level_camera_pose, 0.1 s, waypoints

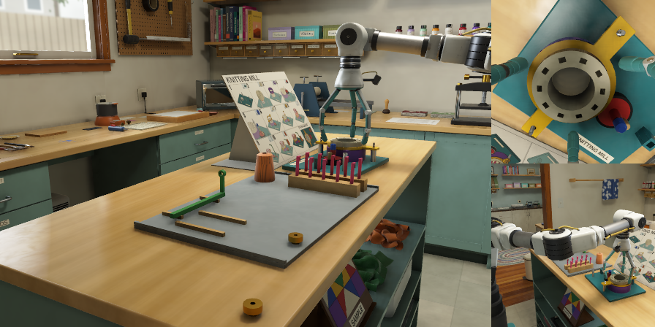R 302 232 1327, 0 100 -1, -45 -1 -89, 117, tips 0 -64 199, 57 33 199, -57 33 199. Camera 311, 0 23 97, 100 1 0
R575558582500600499455499411117t500500500i500500500m500500500

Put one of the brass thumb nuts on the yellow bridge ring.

R571550570500600499465499406095t500513500i489494500m511493500
